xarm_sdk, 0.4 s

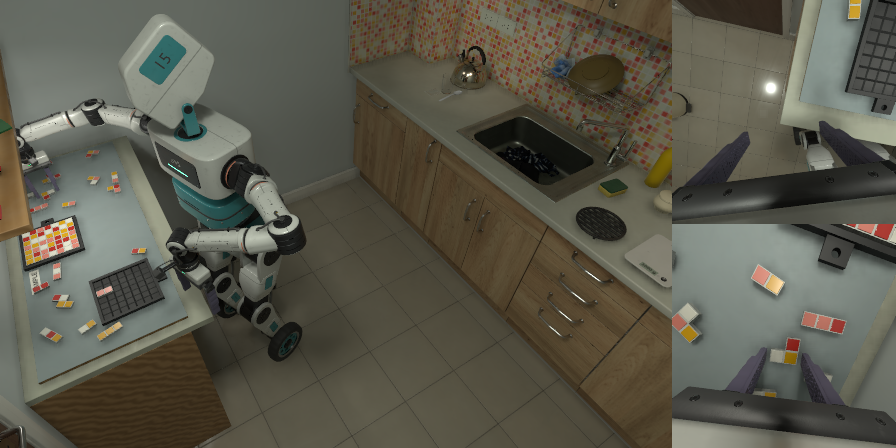R 377 -687 32, 0 0 -100, 98 -19 0, 63. L 341 270 106, 0 0 -100, 0 -100 0, 128. Base. Camera 705 1091 1256, -55 -43 -72, -63 78 1
right.set_servo_cartesian([377.0, -687.1, 32.3, 179.9, 0.2, 79.3])
right.set_gripper_position(417)
left.set_servo_cartesian([340.5, 269.7, 105.8, 180.0, 0.0, 0.0])
left.set_gripper_position(850)
base.move(0.0, 0.0, 0.0)

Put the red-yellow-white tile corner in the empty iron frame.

right.set_servo_cartesian([376.9, -687.3, 32.2, 179.8, 0.2, 79.3])
right.set_gripper_position(258)
left.set_servo_cartesian([340.6, 269.5, 106.0, 180.0, 0.0, 0.0])
base.move(-0.2, 0.0, 0.0)
